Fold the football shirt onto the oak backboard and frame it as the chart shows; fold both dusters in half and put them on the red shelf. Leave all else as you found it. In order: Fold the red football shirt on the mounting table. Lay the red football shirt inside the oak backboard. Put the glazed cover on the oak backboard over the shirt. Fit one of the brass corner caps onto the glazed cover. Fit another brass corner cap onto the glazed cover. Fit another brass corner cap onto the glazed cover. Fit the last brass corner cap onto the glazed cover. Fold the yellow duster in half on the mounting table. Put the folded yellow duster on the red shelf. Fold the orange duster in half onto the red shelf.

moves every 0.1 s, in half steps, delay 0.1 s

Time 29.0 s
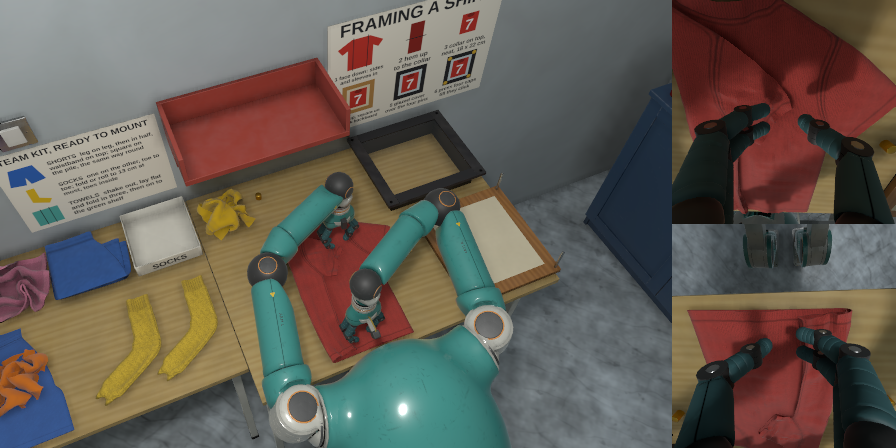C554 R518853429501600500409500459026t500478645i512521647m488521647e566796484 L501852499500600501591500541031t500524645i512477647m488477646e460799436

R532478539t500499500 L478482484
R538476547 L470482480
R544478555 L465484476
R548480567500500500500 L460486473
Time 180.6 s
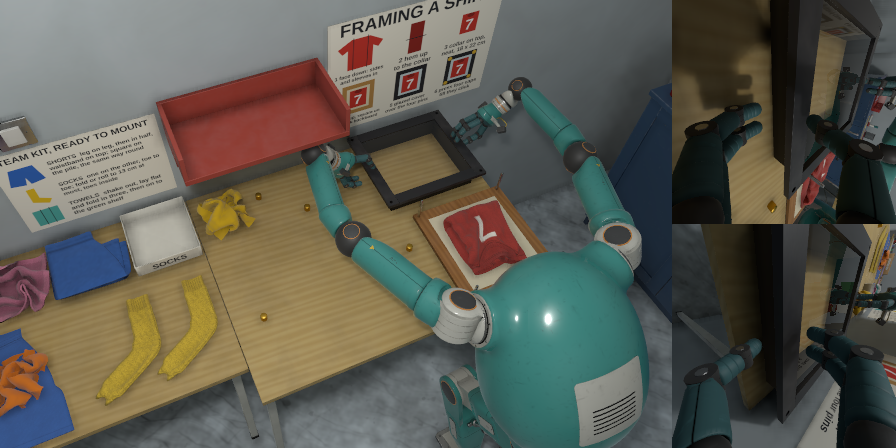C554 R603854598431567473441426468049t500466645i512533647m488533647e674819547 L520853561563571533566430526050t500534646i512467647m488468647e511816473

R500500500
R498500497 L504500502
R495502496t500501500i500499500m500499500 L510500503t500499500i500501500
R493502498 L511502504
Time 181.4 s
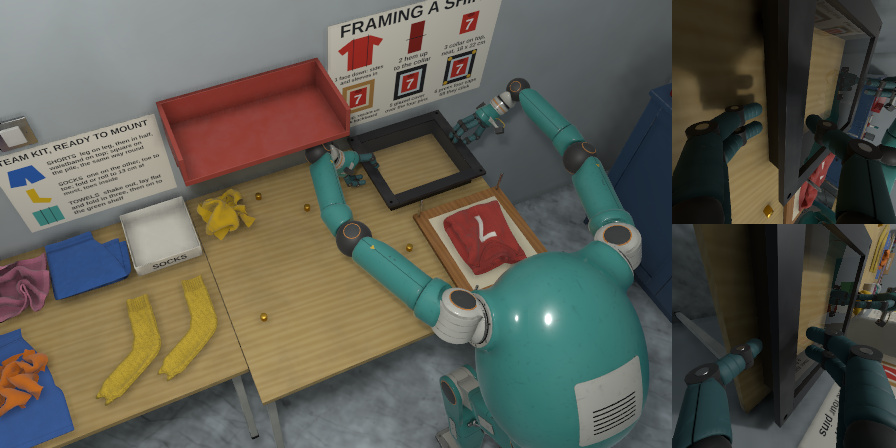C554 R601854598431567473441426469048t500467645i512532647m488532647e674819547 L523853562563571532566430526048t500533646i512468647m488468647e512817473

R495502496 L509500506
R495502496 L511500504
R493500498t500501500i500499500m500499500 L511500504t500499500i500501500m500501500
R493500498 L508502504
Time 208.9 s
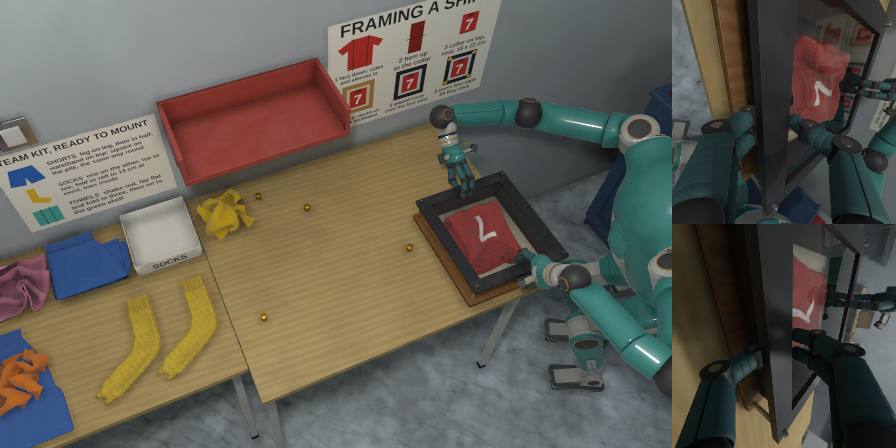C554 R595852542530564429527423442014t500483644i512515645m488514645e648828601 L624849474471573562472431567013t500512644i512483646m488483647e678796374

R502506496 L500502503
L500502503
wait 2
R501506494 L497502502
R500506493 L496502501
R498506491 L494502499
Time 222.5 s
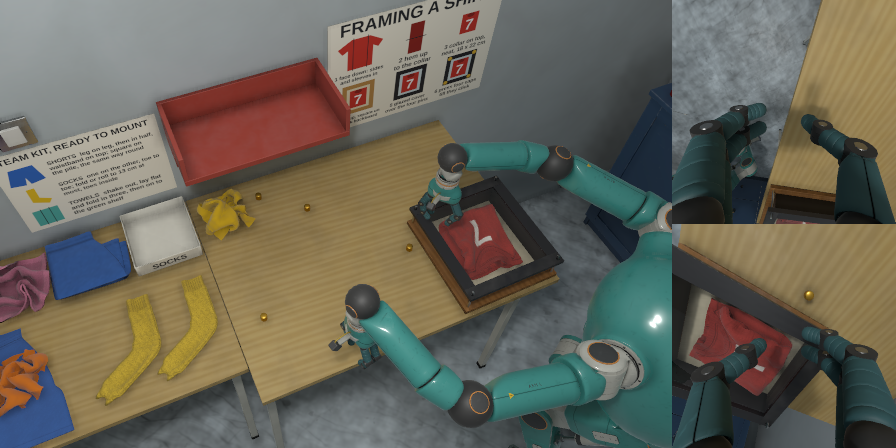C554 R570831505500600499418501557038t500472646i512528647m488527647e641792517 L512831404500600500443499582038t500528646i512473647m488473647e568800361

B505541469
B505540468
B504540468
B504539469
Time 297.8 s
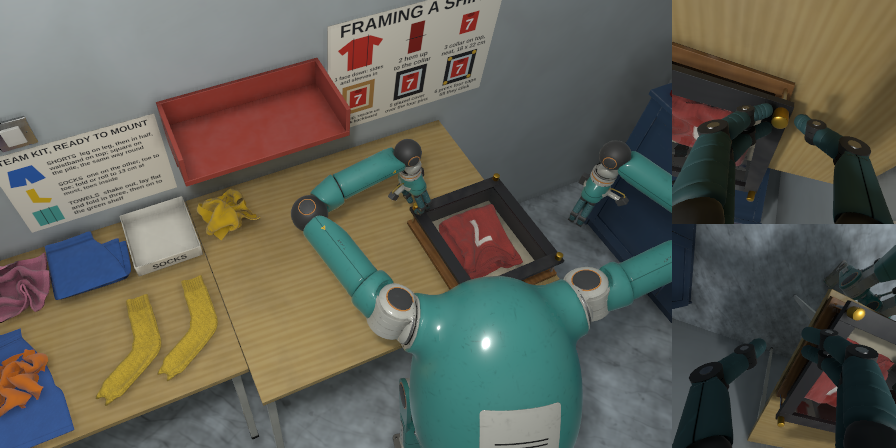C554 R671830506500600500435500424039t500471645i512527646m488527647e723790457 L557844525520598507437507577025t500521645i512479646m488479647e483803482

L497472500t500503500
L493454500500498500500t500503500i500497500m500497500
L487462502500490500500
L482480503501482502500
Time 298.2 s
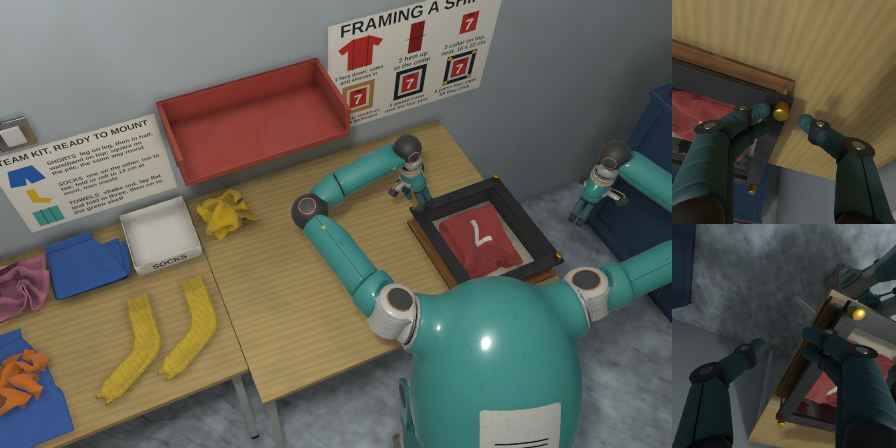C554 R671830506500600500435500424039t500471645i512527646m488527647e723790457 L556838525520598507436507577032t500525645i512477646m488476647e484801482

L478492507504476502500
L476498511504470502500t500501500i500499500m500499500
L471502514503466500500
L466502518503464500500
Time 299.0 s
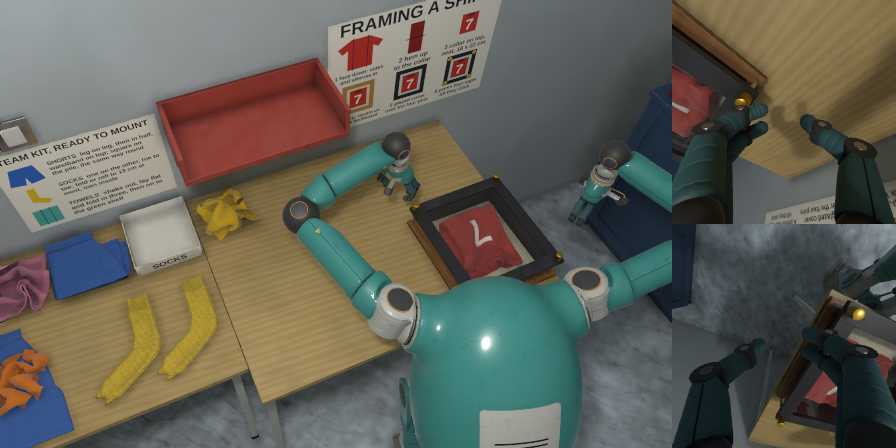C554 R671830506500600500435500424039t500471645i512527646m488527647e723790457 L544836530512597519409504542035t500527645i512475646m488475647e478798477

L469506518504468502500
L472508516504470502500
L475512514503472500500
L477516512503476500500
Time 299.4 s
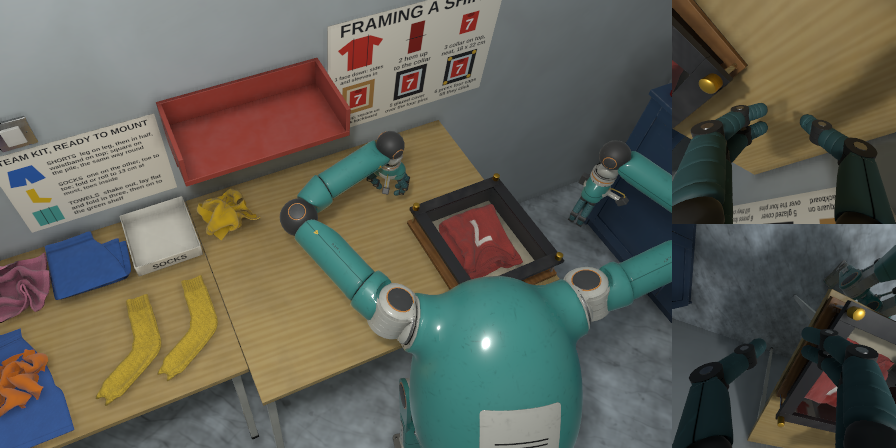C554 R671830506500600500435500424039t500471645i512527646m488527647e723790457 L536837535506597523402501518036t500527645i512474646m488474647e477798476

L477516512501478502500
L480516513501480502500
L483516510501482502500
L484514509503484500500
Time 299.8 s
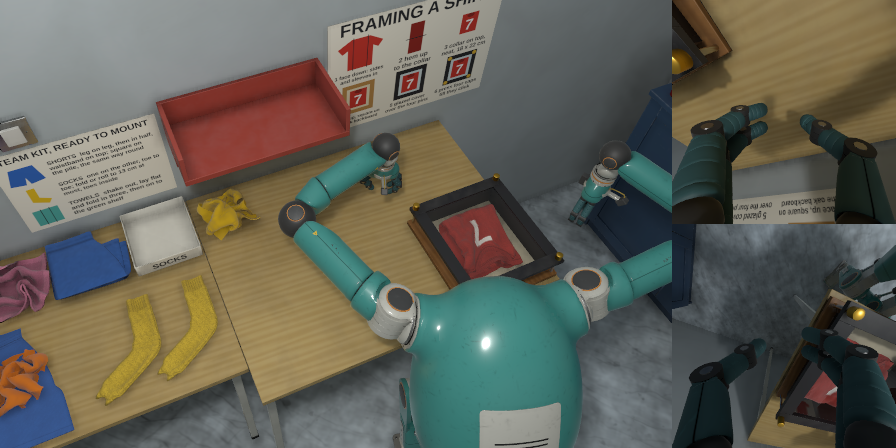C554 R671830506500600500435500424039t500471645i512527646m488527647e723790457 L531841538501597525400501501036t500527645i512474646m488474647e476799475

L484512509503484500500e498498497
L486512508501488502500e499498498
L494506505501494502500e500500500
L498502501500498500500
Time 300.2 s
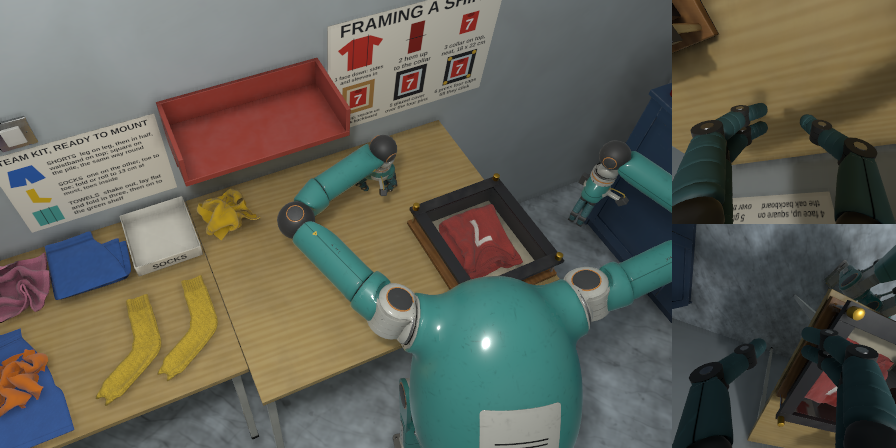C554 R671830506500600500435500424039t500471645i512527646m488527647e723789457 L528844540498597526401500490036t500527645i512474646m488474647e476800475

hold
hold
hold
B499503503
B499508508
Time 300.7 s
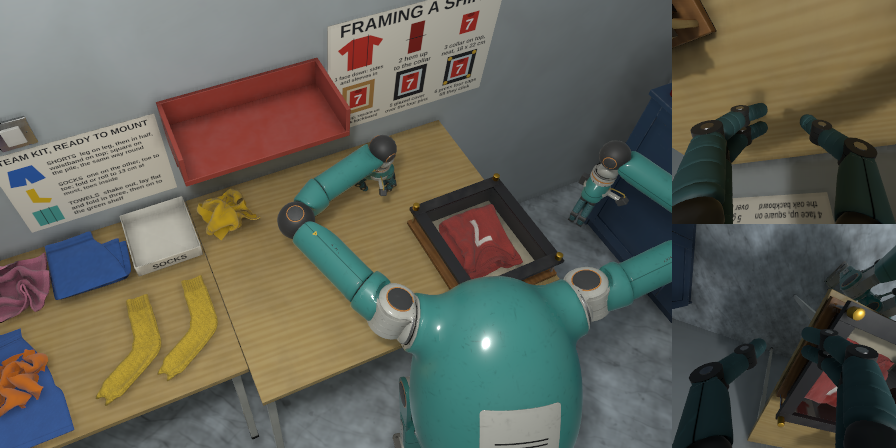C554 R671830506500600500435500424039t500471645i512527646m488527647e723790457 L527844540497597526401500488036t500527645i512474646m488474647e475800475

B498514513
B497520517
B495524521
B494528525
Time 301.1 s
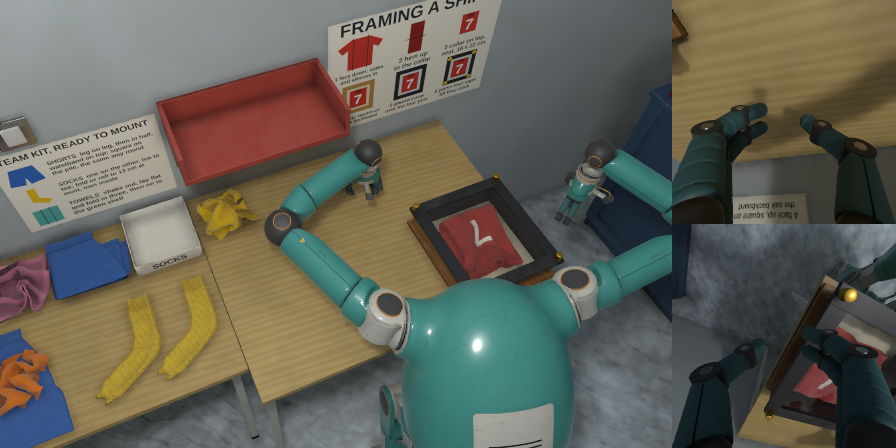C554 R659830507500600500438500422039t500471645i512527646m488527647e716790460 L515844535496597526401500484036t500527645i512474646m488474647e467800469

B494531528
B494533530
B494535532
B493536532
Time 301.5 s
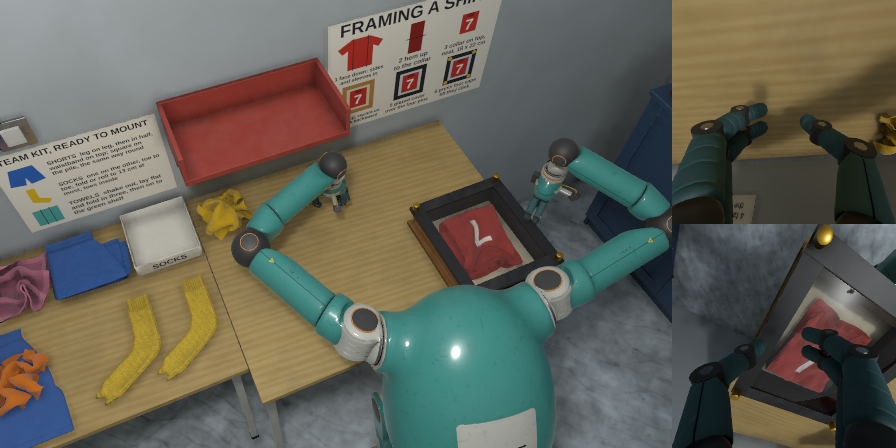C554 R636830508500600500445500416039t500471645i512527646m488527647e698790465 L490844523494597525403500476036t500527645i512474646m488474647e449800454

B493535532
B493534531
B494532529
B495529527
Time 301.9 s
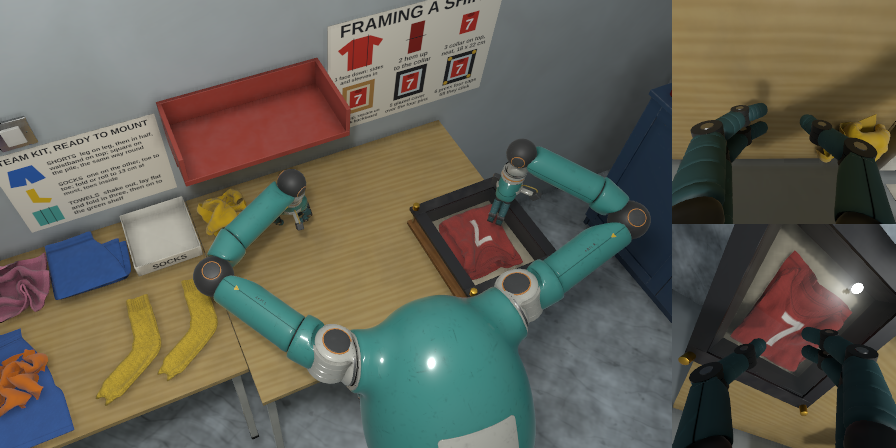C554 R611830506500600500453500412039t500471645i512527646m488527647e676790470 L464844507492597525406500466036t500527645i512474646m488474647e430800434

B495526524
B496522520
B497517515
B498511510
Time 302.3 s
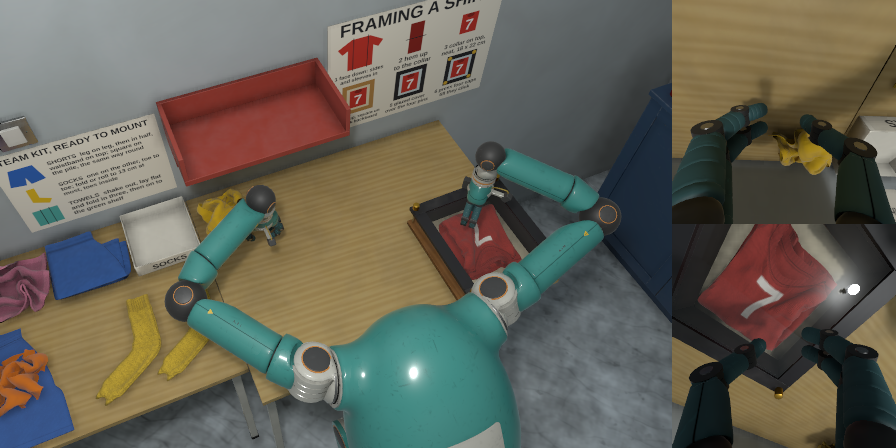C554 R593830504500600500460500409039t500471645i512527646m488527647e659790472 L446844494490597524408501460036t500527645i512474646m488474647e416800418

B499506505
hold
hold
hold
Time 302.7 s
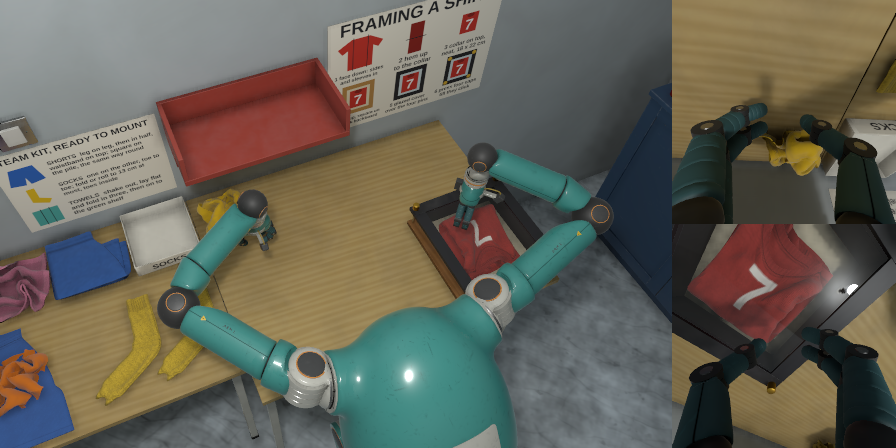C554 R589830503500600500461500408039t500471645i512527646m488527647e654790473 L443844492490597524409500459036t500527645i512474646m488474647e413800414

hold
hold
L502504509503500500500m500501500
L503510520504500502500
L502514526505500504500t500497499i500503499m500503499
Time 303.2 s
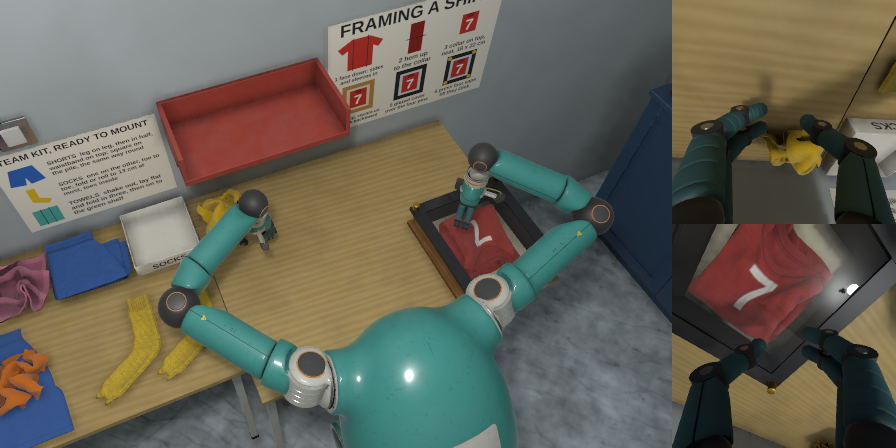C554 R590830503500600500461500408039t500471645i512527646m488527647e654790473 L443844493489596525409501459036t500527645i512474646m488474647e413800414

L500514527507500502500t500499500i500502500m500501500
L501516532507500502500t500498500i500502500m500503500
L501518537508500504500t500499501m500501500
L500520543509500506500t500498500i500502500m500503500
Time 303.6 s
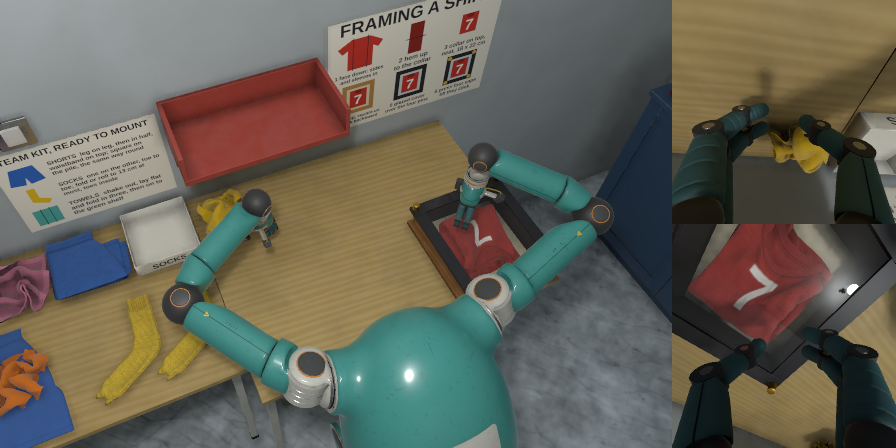C554 R589830503500600500461500408039t500471645i512527646m488527647e654790473 L443847499487595529409500459032t500525645i512476646m488476647e415802418

L498522547511500504500t500499500m500501500
L496524551512500506500t500498500m500503500
L493522553512498506500t500501500i500499500m500500501
L491522557t500497500i500502500m500502500
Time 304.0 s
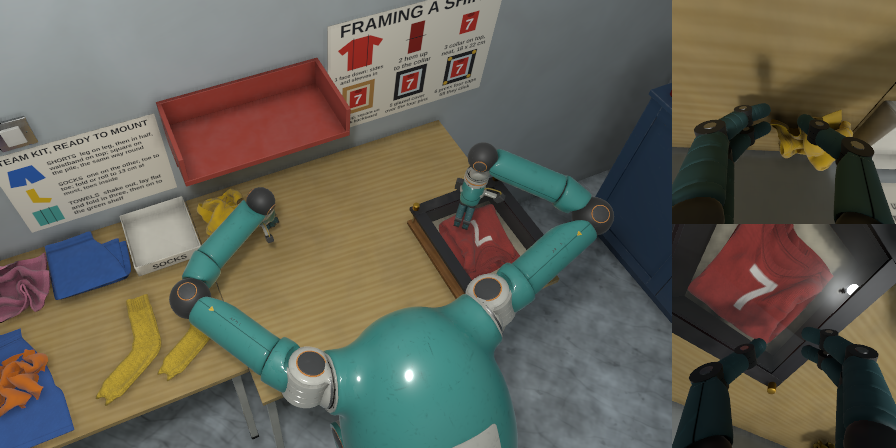C554 R589830503500600500461500408039t500471645i512527646m488527647e654790473 L443852509484592536409500459029t500523645i512477646m488478646e417806423

L486520561t500500501i500500501m500499500
L485520554499502498500
L489518541495502496500t500501500
L491518524486500495500
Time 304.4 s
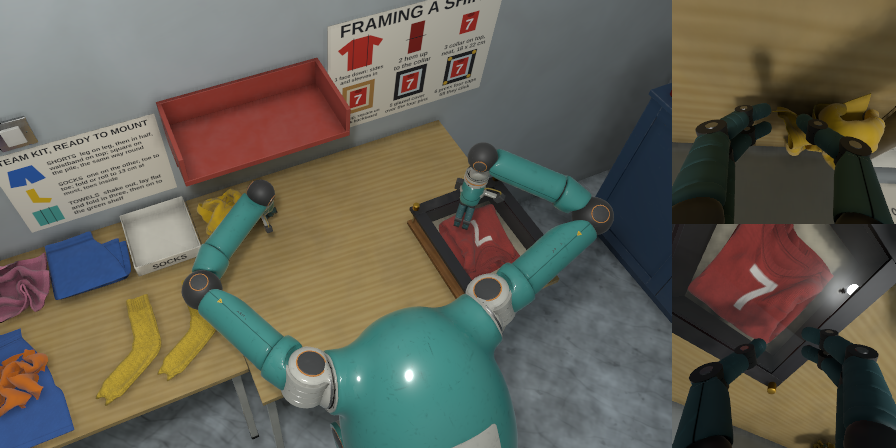C554 R590830503500600500461500408039t500471645i512527646m488527647e654790473 L440856522483591538409500459028t500523646i512477647m488478647e423809431

L495518514481500492500
L499518506480500490500
L500518503481500492500
L498516504482500493500
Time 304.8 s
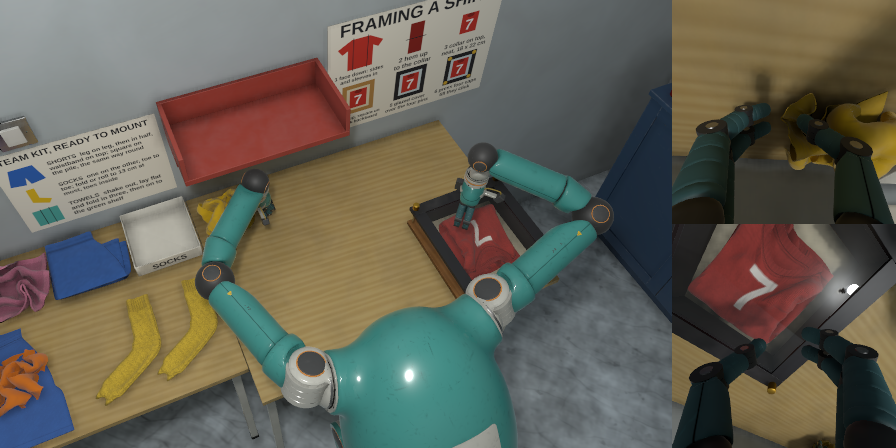C554 R589830503500600500461500408039t500471645i512527646m488527647e654790473 L439861525488596526409500459029t500523645i512477647m488478647e429811438

L500514503485500494500
L500510500
L500504500
hold
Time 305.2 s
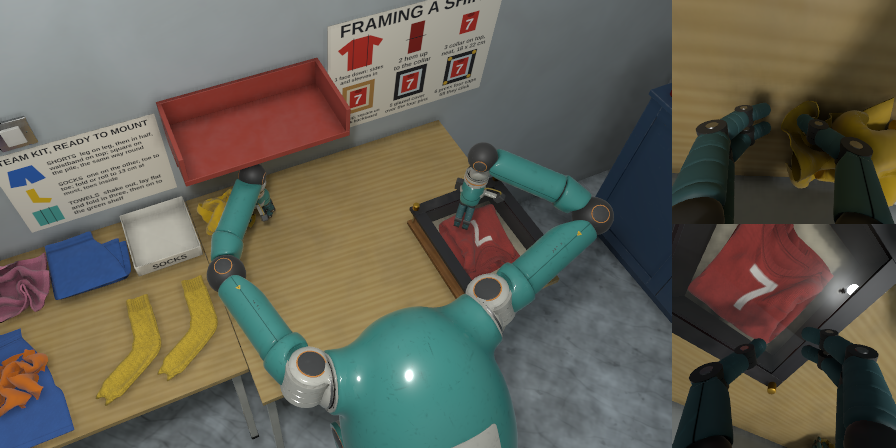C554 R590830503500600500461500408039t500471645i512527646m488527647e654790473 L439864526493598516409500459029t500523645i512477647m488478647e434812442

hold
hold
L498504501
L497510502
L500510503
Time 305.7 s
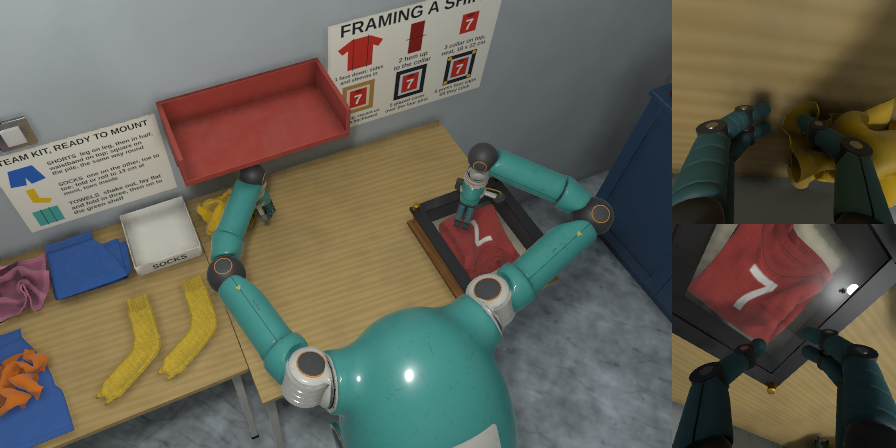C554 R589830503500600500461500408039t500471645i512527646m488527647e654790473 L439864526492598516409500459029t500523645i512477647m488478647e435812442

L498510501
L498508501
Li500499500
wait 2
Li500499501
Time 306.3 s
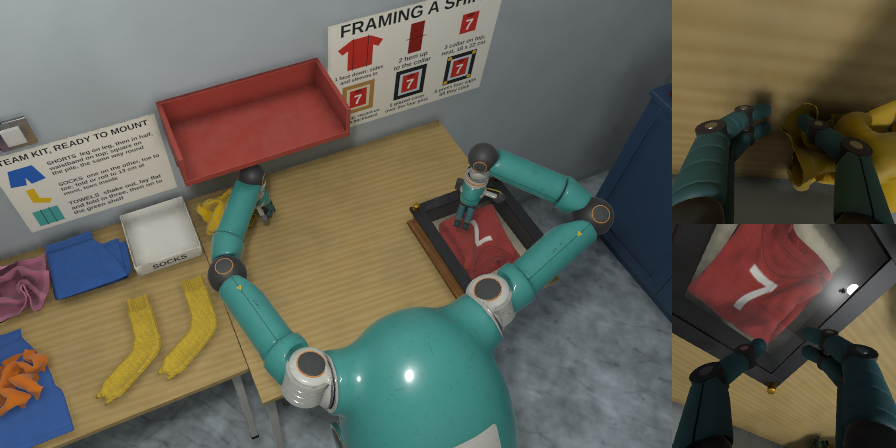C554 R590830503500600500461500408039t500471645i512527646m488527647e654790473 L438865526493598516409500459028t500523645i512478646m488478647e435812443

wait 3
Lt500499500i500500501m500502500
L497506500t500495499i500503500m500505499
L496506498t500490497i500507499m500509498
Lt500483494i500513496m500513496
L494506499i500513496m500512496
Lt500491497
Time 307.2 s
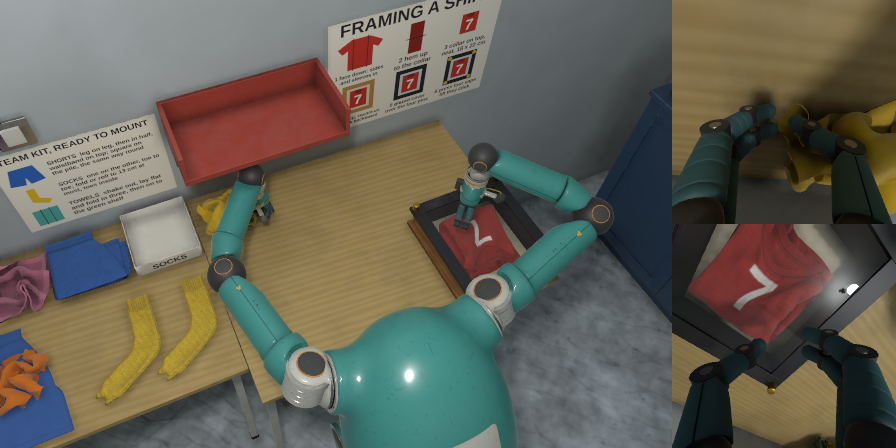C554 R590830503500600500461500408039t500471645i512527646m488527647e654790473 L438865526493598516409500459006t500510641i512486644m488488644e435812442

L497502500500500500500t500495499i500506499m500506499
L499502498t500501502i500500501m500500501
L499504498t500505504i500497503m500497503
L499506498m500497502
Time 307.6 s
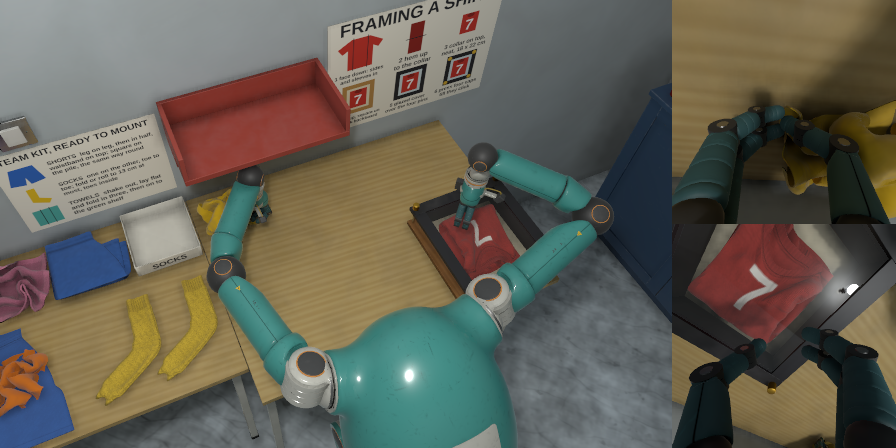C554 R590830503500600500461500408039t500471645i512527646m488527647e654790473 L437866526493598516409500459000t500505641i512493642m488493643e434812442

L497506500t500501502i500498502m500500501
L497508500t500499500i500500501m500503499
L496508498t500495498i500503500m500506498
Lt500494498i500505500m500506498
Lt500489494i500509497m500510496
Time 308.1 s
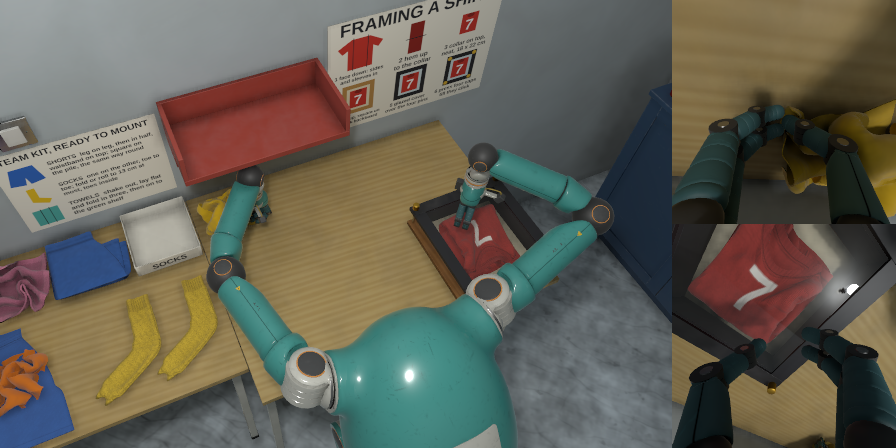C554 R590830503500600500461500408039t500471645i512527646m488527647e654790473 L437865525493598516409500459000t500505642i512493643m488494644e434812442

L496506498t500486492i500512495m500512494
Lt500486492i500512495m500512494
L496506498m500511495
Lm500511495
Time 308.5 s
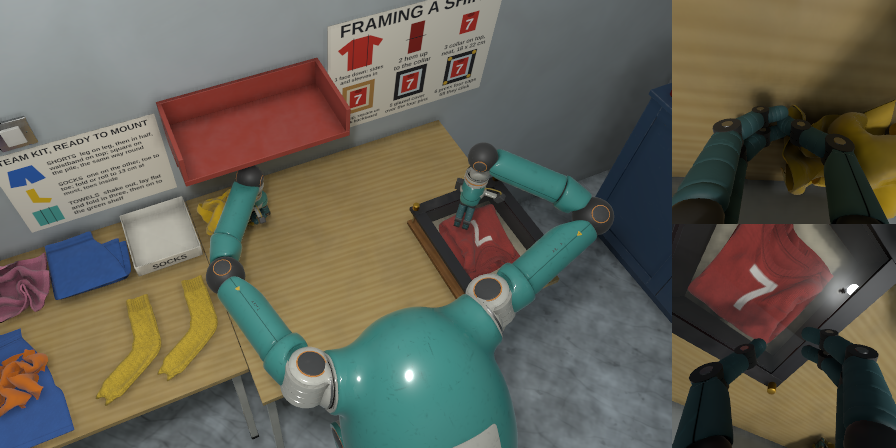C554 R590830503500600500461500408039t500471645i512527646m488527647e654790473 L437866525493598516409500459000t500501640i512496642m488497643e434813442

hold
Lt500487493
Li500511496
hold
L497508500t500487492m500512494
Li500512495
L498504497t500488493i500510496m500511495
L502498493501502502500t500497499i500503500m500504499
L507494490502504503500t500509503i500494502m500493502
L509490488502504503500t500512504i500491503m500490502
